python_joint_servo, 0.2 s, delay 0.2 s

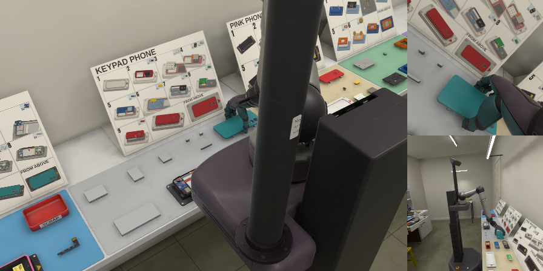R joints 37 76 1 86 -63 -25 27, 533 -252 16, 0 0 -100, 100 4 0, 76, tips 15 1 124, 21 93 126, 4 92 125, -12 95 122, -28 87 109. Torso joints 877. Base. Camera -321 424 904, 64 -40 -66, -55 -84 -2
arm.servo_j([0.653, 1.321, 0.010, 1.501, -1.100, -0.432, 0.475])
arm.gripper.move(0.076)
arm.move_thumb(0.015, 0.001, 0.124)
arm.move_index(0.021, 0.093, 0.126)
arm.move_middle(0.004, 0.092, 0.125)
arm.move_ring(-0.012, 0.095, 0.122)
arm.move_little(-0.028, 0.087, 0.109)
torso.move(0.877)
base.move(0.000, 0.000, 0.000)

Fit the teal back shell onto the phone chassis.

arm.gripper.move(0.061)
arm.move_thumb(0.015, 0.005, 0.125)
arm.move_index(0.021, 0.090, 0.126)
arm.move_middle(0.004, 0.091, 0.125)
arm.move_ring(-0.012, 0.088, 0.122)
arm.move_little(-0.028, 0.085, 0.109)
